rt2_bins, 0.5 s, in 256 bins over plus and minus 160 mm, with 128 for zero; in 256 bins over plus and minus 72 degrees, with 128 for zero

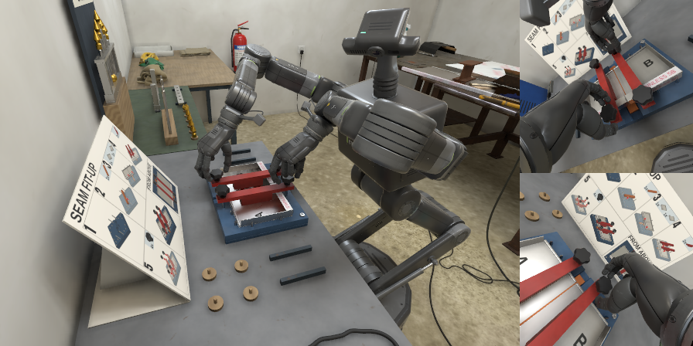R 565 -42 898, 0 -1 -100, 92 39 0, 47, tips 15 16 124, 24 78 126, 6 78 125, -10 41 65, -22 40 59. L 378 37 897, 0 -1 -100, -100 -4 0, 46, tips 15 -16 125, 24 -77 126, 7 -77 125, -10 -41 66, -21 -39 59. Base. Camera 677 658 1353, -28 -79 -55, -95 32 2

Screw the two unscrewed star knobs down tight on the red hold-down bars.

0 128 128 129 128 128 210 130 128 128 128 128 128 128 128 128 128 128 128 128 129 127 129 128 128 128 128 128 209 133 128 128 128 128 128 128 128 128 128 128 128 128 128 128 128 128 128 128
